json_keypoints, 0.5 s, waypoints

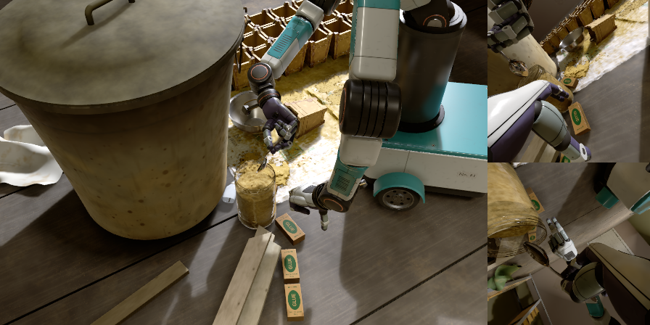R 348 284 285, 8 100 4, -87 9 -48, 0, tips 15 41 121, 23 53 121, 6 55 122, -8 29 64, -17 31 56. L 240 346 118, 0 0 -100, -76 65 0, 93, tips 15 10 122, 24 -103 119, 7 -105 122, -9 -31 78, -18 -32 70. Camera 182 1193 1204, 18 -67 -72, -98 -22 -4
{"right": {"points": [338.7, 165.0, 280.4, 357.2, 283.6, 289.6, 339.7, 285.4, 280.1], "thumb": [15.1, 40.8, 120.6], "index": [23.2, 53.2, 120.7], "middle": [5.9, 54.9, 122.2], "ring": [-7.9, 29.0, 64.0], "little": [-17.2, 30.9, 56.4]}, "left": {"points": [239.5, 345.8, 237.9, 196.7, 382.1, 117.7, 283.1, 309.2, 118.1], "thumb": [15.1, 9.9, 122.1], "index": [23.9, -103.1, 118.9], "middle": [6.6, -105.4, 122.4], "ring": [-8.6, -31.4, 78.1], "little": [-18.1, -32.0, 69.9]}}

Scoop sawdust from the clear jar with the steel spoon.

{"right": {"points": [335.2, 106.1, 285.1, 331.5, 226.4, 282.1, 317.6, 223.9, 267.9], "thumb": [16.6, 50.9, 116.6], "index": [22.6, 48.8, 119.2], "middle": [6.1, 51.0, 120.5], "ring": [-8.2, 29.2, 63.1], "little": [-17.0, 31.0, 57.4]}, "left": {"points": [238.6, 346.2, 238.3, 195.7, 382.5, 118.1, 282.2, 309.6, 118.4], "thumb": [14.9, 9.7, 122.0], "index": [24.1, -103.7, 119.2], "middle": [6.6, -105.0, 122.6], "ring": [-8.9, -31.4, 77.2], "little": [-17.8, -32.3, 70.0]}}
